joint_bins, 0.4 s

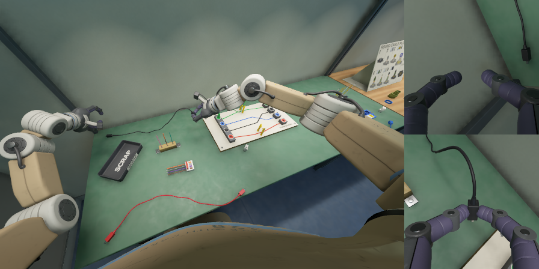R joints 71 24 -73 82 -47 -23 155, 569 -59 932, 52 48 -70, 82 -52 25, 6, tips 0 -10 145, 0 13 146. L joints 33 11 18 86 -46 -64 10, 614 372 935, 77 -4 -64, -59 32 -74, 23, tips 0 20 146, 0 -19 147. Torso joints 507. Base. Camera 97 -11 1370, 61 -11 -78, -17 -99 0

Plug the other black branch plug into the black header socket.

135 103 120 102 134 139 118 0 128 128 128 128 128 128 128 128 128 128 128 128 128 46 128 128 128 128 128 128 128 129 125 113
